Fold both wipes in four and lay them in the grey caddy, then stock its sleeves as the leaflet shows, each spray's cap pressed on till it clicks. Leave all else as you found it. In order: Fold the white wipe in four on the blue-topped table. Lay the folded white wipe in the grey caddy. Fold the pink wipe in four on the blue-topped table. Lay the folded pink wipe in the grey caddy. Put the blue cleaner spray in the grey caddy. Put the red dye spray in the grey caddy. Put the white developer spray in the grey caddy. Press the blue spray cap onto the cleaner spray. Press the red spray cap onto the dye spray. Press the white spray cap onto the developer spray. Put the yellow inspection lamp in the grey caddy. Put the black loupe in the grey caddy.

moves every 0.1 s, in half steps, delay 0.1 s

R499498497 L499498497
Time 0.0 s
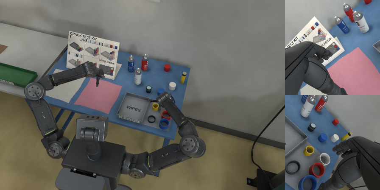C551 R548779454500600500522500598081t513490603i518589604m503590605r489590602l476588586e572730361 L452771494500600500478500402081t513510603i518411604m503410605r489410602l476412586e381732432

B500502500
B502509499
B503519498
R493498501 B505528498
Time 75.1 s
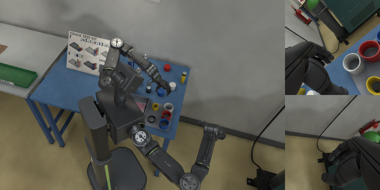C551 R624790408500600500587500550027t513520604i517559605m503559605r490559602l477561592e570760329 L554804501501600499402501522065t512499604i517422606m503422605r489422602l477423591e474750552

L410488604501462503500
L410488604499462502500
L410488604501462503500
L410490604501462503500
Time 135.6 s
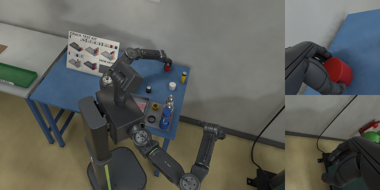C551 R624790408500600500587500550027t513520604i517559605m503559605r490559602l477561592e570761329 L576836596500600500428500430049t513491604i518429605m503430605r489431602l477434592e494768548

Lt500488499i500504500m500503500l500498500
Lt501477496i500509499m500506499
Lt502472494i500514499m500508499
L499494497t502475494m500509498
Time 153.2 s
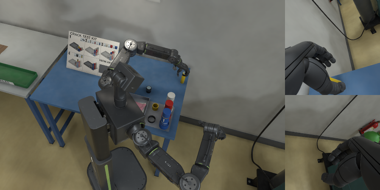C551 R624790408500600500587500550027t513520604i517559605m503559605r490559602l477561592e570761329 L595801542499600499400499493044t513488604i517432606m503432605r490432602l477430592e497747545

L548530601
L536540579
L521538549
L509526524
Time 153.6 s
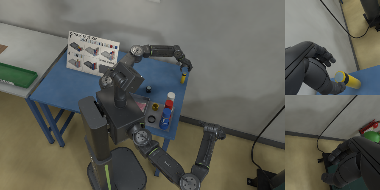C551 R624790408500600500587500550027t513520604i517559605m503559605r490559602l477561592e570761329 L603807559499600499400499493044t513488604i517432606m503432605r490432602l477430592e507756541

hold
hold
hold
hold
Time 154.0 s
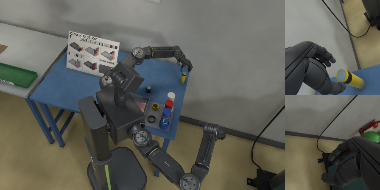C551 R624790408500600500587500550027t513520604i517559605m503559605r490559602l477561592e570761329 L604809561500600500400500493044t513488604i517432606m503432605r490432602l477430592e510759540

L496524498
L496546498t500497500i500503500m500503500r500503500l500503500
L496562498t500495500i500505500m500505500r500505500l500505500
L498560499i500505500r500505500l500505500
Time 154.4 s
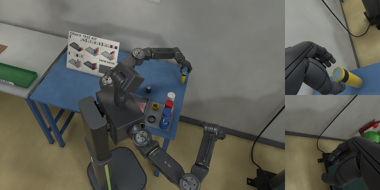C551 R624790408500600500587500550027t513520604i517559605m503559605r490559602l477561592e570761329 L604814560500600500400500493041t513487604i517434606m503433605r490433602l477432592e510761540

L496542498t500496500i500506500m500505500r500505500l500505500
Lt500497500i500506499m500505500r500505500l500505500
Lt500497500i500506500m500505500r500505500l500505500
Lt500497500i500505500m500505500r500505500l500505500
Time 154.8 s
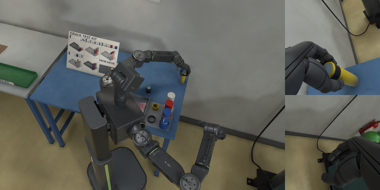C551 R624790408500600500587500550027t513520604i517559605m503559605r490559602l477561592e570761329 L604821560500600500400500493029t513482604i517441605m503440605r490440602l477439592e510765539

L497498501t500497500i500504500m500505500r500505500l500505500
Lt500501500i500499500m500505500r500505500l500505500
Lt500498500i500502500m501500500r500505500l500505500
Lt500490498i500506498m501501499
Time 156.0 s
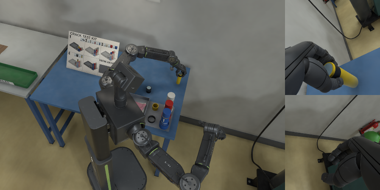C551 R624790408500600500587500550027t513520604i517559605m503559605r490559602l477561592e570761329 L592815551500600501400500504024t513480604i518444606m503443605r490449602l477447592e498758546

L394478414497528501500t501483495i500512496m500507498r500502500l500501500e402478525
L396480410497530501500i500512497e412486519
L403480405499530502500
L407480400499530502500
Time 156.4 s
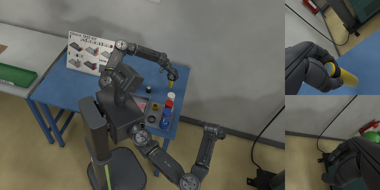C551 R624790408500600500587500550027t513520604i517559605m503559605r490559602l477561592e570761329 L575812537501600501402501520023t513480604i518444605m503444605r490450602l477448592e481754552

L417480393499530502500
L424480388499528502500
L430480384499528502500e476490500
L434480381497528501500e488484497
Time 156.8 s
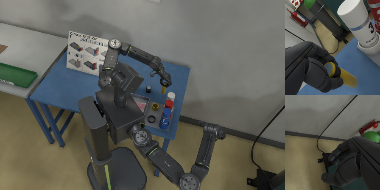C551 R624790408500600500587500550027t513520604i517559605m503559605r490559602l477561592e571761329 L560809519501600501407500536023t513479604i518444606m503444605r490451602l477448592e470754553

L436480380497530501500
L439484384499528502500
L449498401499526502500
L459512426500524500500
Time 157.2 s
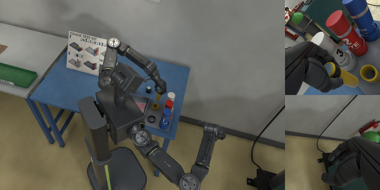C551 R624790408500600500587500550027t513520604i517559605m503559605r490559602l477561592e571761330 L550806499500600501414500551023t513479604i518444606m503444605r490451602l477448592e469751553

L476516456t502483496
hold
L494502493
hold
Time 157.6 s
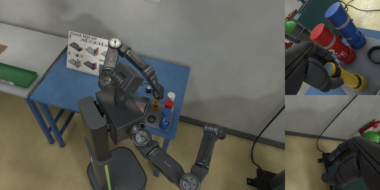C551 R624790408500600500587500550027t513520604i517559605m503559605r490559602l477561592e571761330 L546808491501600501419500558023t513480604i518444606m503444605r490451602l477448592e471751553

hold
L496510498
L497524497
L497538497
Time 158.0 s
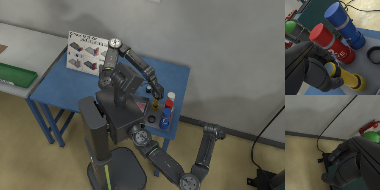C551 R624790408500600500587500550027t513520604i517559605m503559605r490559602l477561592e571761330 L546809491500600501419500558023t513480605i518444606m503444605r490451602l477448592e471751553

L497544497
L496544498
L498542499
L497528501
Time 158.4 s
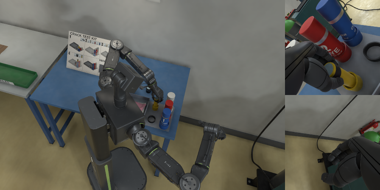C551 R624790408500600500587500550027t513520604i517559605m503559605r490559602l477561592e571761330 L546816491500600501419500558023t513480605i518444606m503444605r490451602l477448592e473755553

L497514501
hold
hold
Lt501486497i499509498m500505499
Lt500495499i500503499m500502499
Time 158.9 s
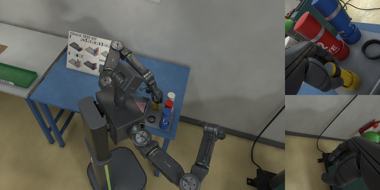C551 R624790408500600500587500550027t513520604i517559605m503559605r490559602l477561592e571761330 L546819491501600501419500558023t513480605i518445606m503444605r490451602l477448592e473757553

Lt500501500i500499500m500499500r500499500l500499500
Lt500501500i500499500r500498500l500498500
Lt500502500i500498500m500498500r500497500l500497500
Lt500502500i500497500m500497500r500497500l500497500
Lt500505500i500493500m500494500r500493500l500493500
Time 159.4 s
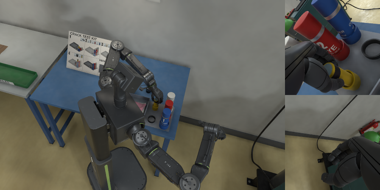C551 R624790408500600500587500550027t513520604i517559605m503559605r490559602l477561592e571761330 L546819491500600501419500558028t513482605i518442606m503442605r490448602l477446592e473757553

Lt500507500i500491500m500492500r500489500l500489500
Lt500505500l500489500
Lt500502500r500491500l500492500
Lm501499500
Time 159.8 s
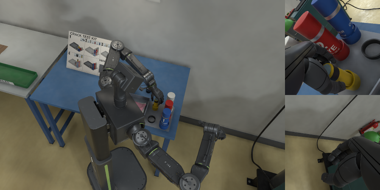C551 R624790408500600500587500550027t513520604i517559605m503559605r490559602l477561592e571761330 L546819491500600501419500558042t513488605i518433606m503434605r490438602l477434592e473757553

L498500499i499500500l500498500
hold
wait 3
L498470499e499478497
L497438501t500502500i500498500m500497500r500497500l500497500
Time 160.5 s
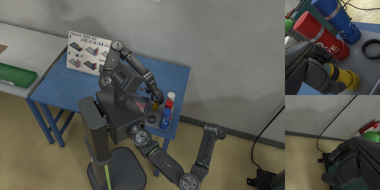C551 R624790408500600500587500550027t513520604i517559605m503559605r490559602l477561592e571761330 L546819491500600501419500558043t513488605i517433606m504433605r490433602l477431592e473757553

L497408503500502500500t500506500i500494500m500493500r500493500l500495500
L493406510499506502500m500494500
L486440540499512502500
L478484576500518500500l500499500
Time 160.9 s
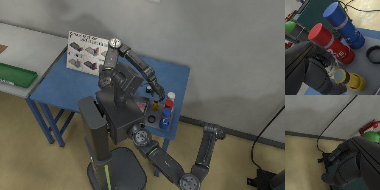C551 R624790408500600500587500550027t513520604i517559605m503559605r490559602l477561592e571761330 L546807491500600501419500559052t513493605i517428606m504428605r490428602l477427592e470751553

L471522601500522500500l500499500
L466538612500524500500l500499500
L466544612500524500500
L467544610500524500500
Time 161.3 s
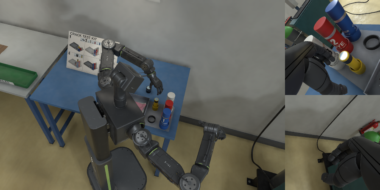C551 R624790408500600500587500550027t513520604i517559605m503559605r490559602l477561592e571761330 L542807506500600500427500568055t513494605i517427606m504427605r490427602l477425592e458756553

L469544609502524501500
L469544605502524501500e478514496
L474548585502522501500e494508499
L481548560502518501500
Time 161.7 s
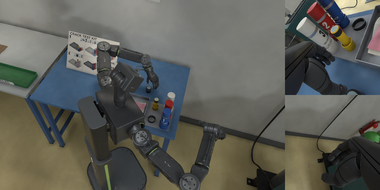C551 R624790408500600500587500550027t513520604i517559605m503559605r490559602l477561592e571761330 L537815525500600500437500578055t513494605i517427606m504427605r490427602l477425592e451761552

L490536531502512501500
hold
hold
L498498499
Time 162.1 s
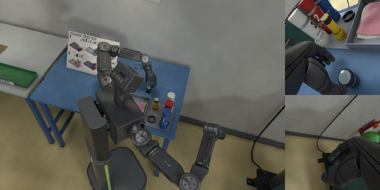C551 R624790408500600500587500550027t513520604i517559605m503559605r490559602l477561592e571761330 L535821533500600500444500583055t513494605i517427606m504427605r490427602l477425592e452762553

hold
L498502499
L498526499
L498552499t500498500i500501500m500503500r500503500l500502500
L497570501t500496500i500503500m500505500r500505500l500504500
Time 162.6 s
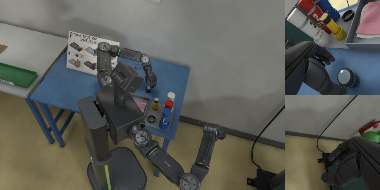C551 R624790408500600500587500550027t513520604i517559605m503559605r490559602l477561592e571761330 L534822533500600500444500583055t513494605i517427606m504427605r490427602l477425592e452762553

L497568501t500496500m500505500r500505500l500504500
L498546499t500496500i500503500m500505500r500505500l500504500
L498522499t500496500i500503500m500505500r500505500l500504500
Lt500496500i500504500m500505500r500505500l500504500
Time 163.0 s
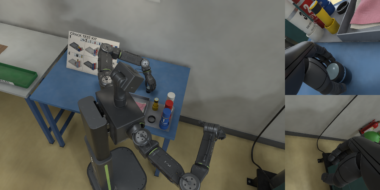C551 R624790408500600500587500550027t513520604i517559605m503559605r490559602l477561592e571761330 L534834533499600500444500583046t513490605i517430606m504432605r490432602l477430592e454765553

Lt500496500i500504500m500505500r500505500l500504500
Lt500496500i500505500m500505500r500505500l500504500
Lt500501500i500506500m499500500r500505500l500504500
Li500506500m500499500r500505500l500504500
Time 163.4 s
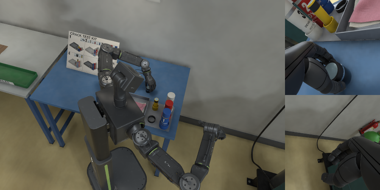C551 R624790408500600500587500550027t513520604i517559605m503559605r490559602l477561592e571761330 L534834533500600500444500583039t513487605i517435606m504437606r490438602l477436592e454765553

Lt500496499i500502499m500502499l500505500
Lt500488498i500504499m500504499
L498494499i500503499
L498464499i500505499
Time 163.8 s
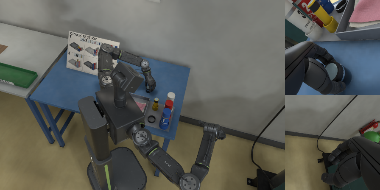C551 R624790408500600500587500550027t513520604i517559605m503559605r490559602l477561592e571761330 L534834533500600500444500583037t513487604i517437605m503437605r490443602l477441592e454765553

L500432496t501489499i500506499m500504499
L501404478500506500500t501488499i500508499m500505499
L501398454500512500500t501487498e501472498
L503404427500522500500t501485497i500509498m501506498e513470501
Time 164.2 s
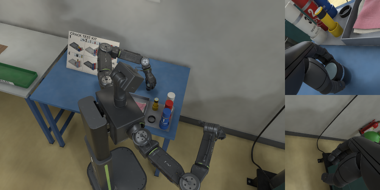C551 R624790408500600500587500550027t513520604i517559605m503559605r490559602l477561592e571761330 L535825533500600500445500583036t513486604i518437605m503437605r490443602l477442592e452764553

L506418406500528500500t501483496i500510498e527468504
L506428391500532500500t501482496
L506434386499534502500i499510498
L505438384497536501500m500507499
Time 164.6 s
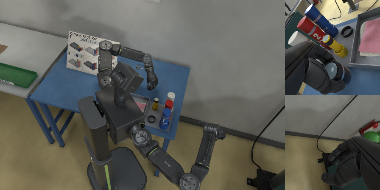C551 R624790408500600500587500550027t513520604i517559605m503559605r490559602l477561592e571761330 L536810518500600501457499590036t513486604i518438605m504437605r490443602l477442592e456758553

L506444382498536499500e576464498
L508450378498536499500e584462495
L509454376498536499500e594458488
L508462374497538501500e602464483
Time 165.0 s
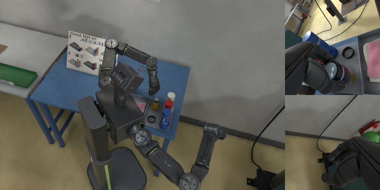C551 R624790408500600500587500550027t513520604i517559605m503559605r490559602l477561592e571761330 L537800498500600501477499597036t513486604i518438605m503438606r490443602l477442592e468752553

L508472374497538501500e611466474
L507492375498536499500e614476467
L506518386498534499500e612488462
L504560420498524499500e584516475
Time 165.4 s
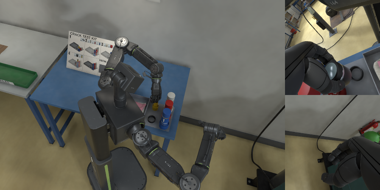C551 R624790408500600500587500550027t513520604i517559605m503559605r490559602l477561592e571761330 L538795477500600501500499600036t513486604i518437605m503438606r490443602l477442592e486746549

L501598459e557540487
L497622488e531558499
L496628500e525560498
L496614500
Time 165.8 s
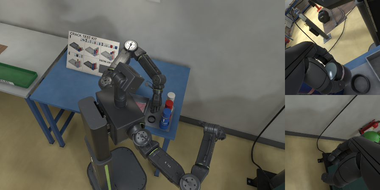C551 R624790408500600500587500550027t513520604i517559605m503559605r490559602l477561592e571761330 L539809466500600501510499599036t513486604i518438605m503438606r490443602l477442592e498750545

L498592499
L496556498
L497526501
hold
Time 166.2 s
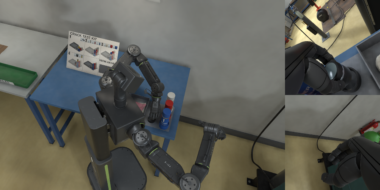C551 R624790408500600500587500550027t513520604i517559605m503559605r490559602l477561592e571761330 L539826466500600500510500599036t513486604i518438605m503438606r490443602l477442592e501759545

hold
hold
L500510500
L500524500
